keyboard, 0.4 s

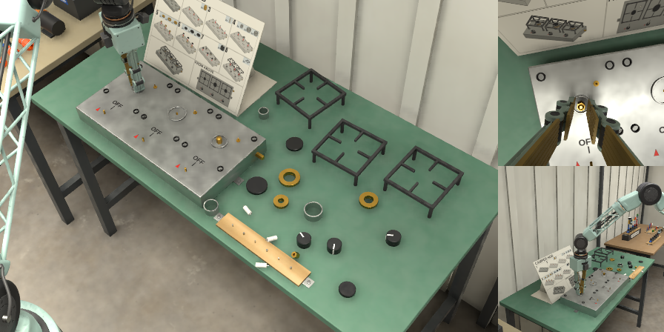R -433 1348 1447, 0 100 0, 51 0 -86, 25. Camera 1435, -5 78 63, 100 6 0

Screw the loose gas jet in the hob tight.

> x23
